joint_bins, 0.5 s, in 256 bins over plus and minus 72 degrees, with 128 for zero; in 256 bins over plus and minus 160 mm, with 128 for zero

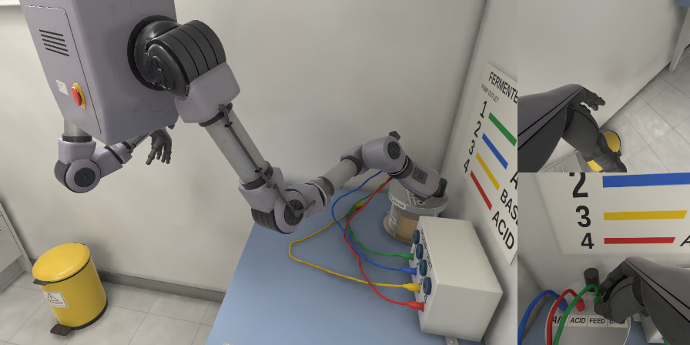R joints 14 17 83 -14 -57 92, 601 -462 171, 56 17 -81, 27 -96 -2, 7, tips 15 35 125, 21 59 126, 5 55 125, -12 43 56, -28 40 51. L joints -24 -3 136 -19 -105 16, 211 306 153, -47 -2 -88, -78 -47 42, 96, tips 15 12 123, 26 -105 124, 5 -106 125, -16 -106 122, -40 -102 103. Torso joints 573. Base. Camera -289 -712 713, 61 62 -50, 70 -72 -4

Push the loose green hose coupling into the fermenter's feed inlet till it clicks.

128 127 126 127 130 129 0 129 134 124 127 124 126 128 124 126 128 128 128 128 128 128 128 128 128 128 128 128 255 128 128 128 128 128 128 128 128 128 128 128 128 128 128 128 128 128 128 128
